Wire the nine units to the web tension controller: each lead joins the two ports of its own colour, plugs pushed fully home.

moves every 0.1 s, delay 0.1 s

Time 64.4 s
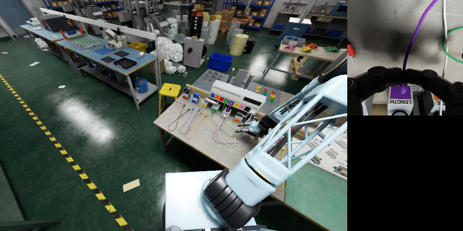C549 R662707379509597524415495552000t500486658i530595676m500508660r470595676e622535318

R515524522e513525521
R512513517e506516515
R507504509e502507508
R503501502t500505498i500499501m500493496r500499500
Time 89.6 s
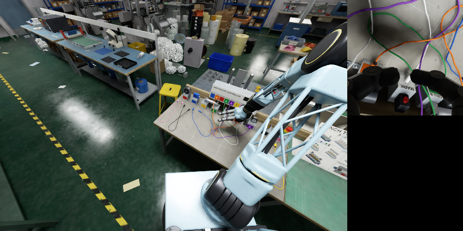C549 R628689402494597523401491513015t500480658i530624657m500518660r470625657e606528323

R458499530499485500500e486505518
R458500531499485500500
R458500532500485499500
R458500532501486499500
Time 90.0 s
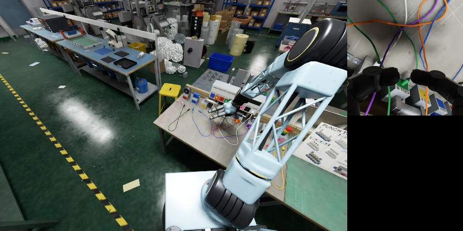C549 R608688416489597520401492487015t500480658i530624657m500518660r470625657e598530332

R458500531501486499500
R458500531500486499500
R459500531500485499500
R460502532500485499500
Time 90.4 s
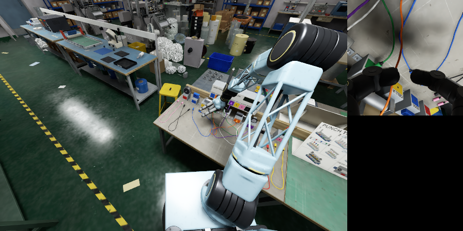C549 R590688429487598518406494466015t500480658i530624657m500518660r470625657e592534341

R463506533501485500500
R471516533501488500500
R483527532500491499500e495529532
R496535529e499533532
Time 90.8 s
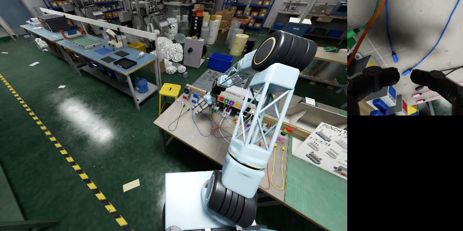C549 R576693443485598515415495448015t500480658i530624657m500518660r470625657e589544353

R506538524501499500500e505534527
R510532515
R508522509
R504510505501500500500
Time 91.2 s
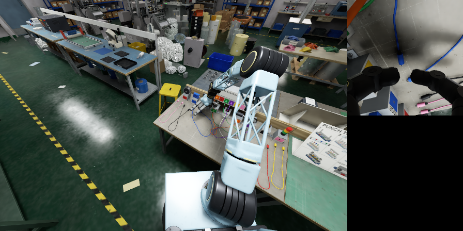C549 R577706451484598514416494446015t500480658i530624657m500518660r470625657e590555361

hold
hold
hold
R501506500
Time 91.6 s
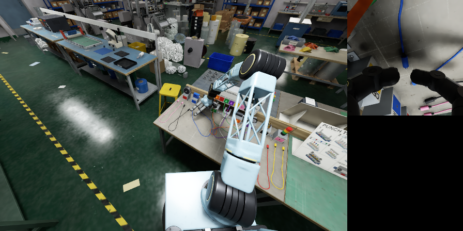C549 R578709453484598515416495446015t500480658i530624657m500518660r470625657e592557362

R501514500500499500500
R501524500500498500500
R501529501
R500527500500499500500
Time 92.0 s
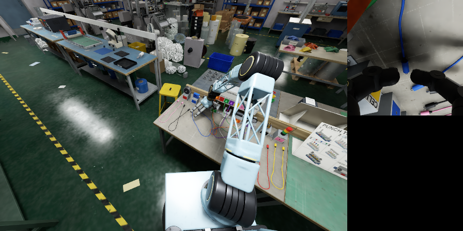C549 R579716453484598515417495444015t500480658i530624657m500518660r470625657e594563366

R500521500
R500515500
R500510500
R500506500
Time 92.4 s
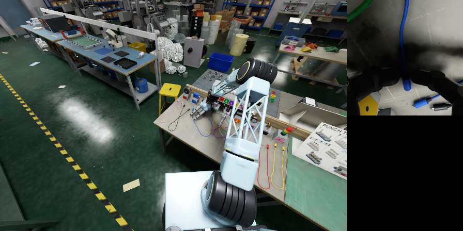C549 R579725453484598514417495444015t500480658i530624657m500518660r470625657e594568368

hold
Rt500500501
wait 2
Rt500501501m500497500
Rt500504501m500495500
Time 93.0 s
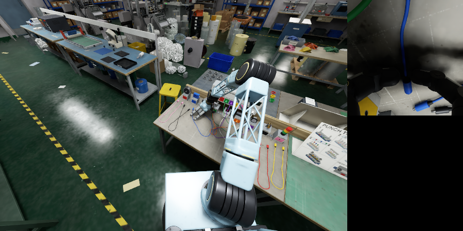C549 R579725453484598515417495444014t500481657i530624657m500518660r470625657e594568369

hold
Rm500495500
Rt500503501m500495500
Rt500503501m500495500
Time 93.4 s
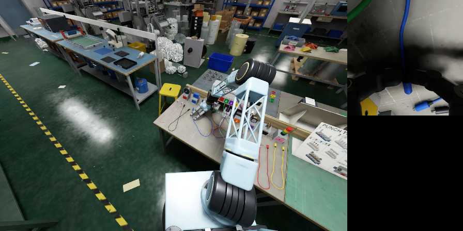C549 R579725453484598515417495444005t500484657i530624657m500512660r470625657e594568369

Rt500503501m500495500
Rt500504500m500501500
Rt500499500m500498499
Rt500502499i500497503m500494497r500498502
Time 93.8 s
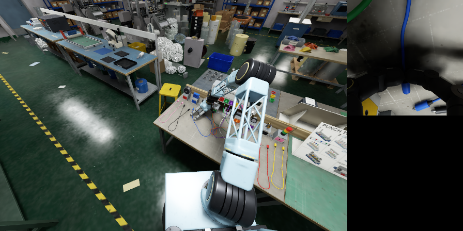C549 R579725453484598515417495444000t500487658i530624657m500510660r470625657e594568369

R500499498i500493506r500495504
R502492494r500494505
R504483491500502500500i500494505r500495504
R502477489500505500500i500493505r500493505
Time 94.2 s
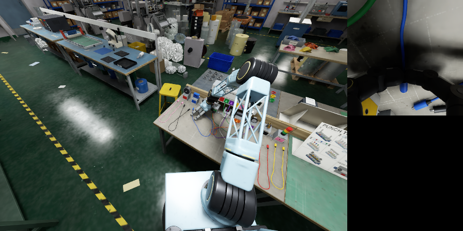C549 R579723451484598515417495444000t500486658i530618662m500508660r470620661e595567367

R498474488500510500500i500492505r500492506
R494472486500514500500i500493505r500492506
R492470485501517500500t500503498i500492505m500495497r500492505e475466484
R490470484501518500500t500504498i500492505m500494497r500492505e471466483
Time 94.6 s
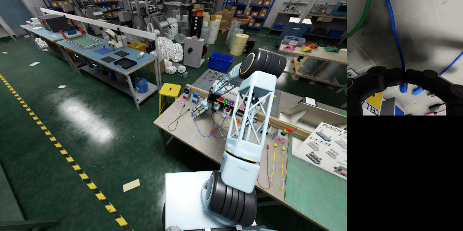C549 R578712446487598518409495458000t500486658i530610668m500508660r470611668e591556362

R490470485501519500500i500492505m500493496r500493504e470468482
R491469485500518500500t500505498i500493504m500492496r500492504e470470481
R493469486500518500500t500505497i500494503m500491495r500493504e470472480
R495471490501518500500t500506497r500493503e470475482
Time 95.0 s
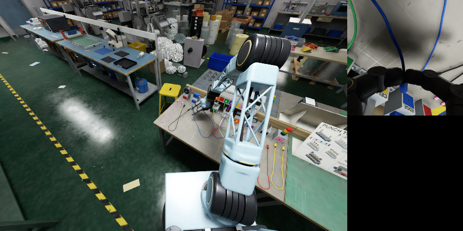C549 R574697439493597522401496488000t500486658i530600674m500508660r470601674e576539351

R498474494501518500500i500496501m500490495r500494503e472480484
R502476498500518500500i500496501e474485488
R506480502500518500500i500497501e475490492
R509483508501518500500
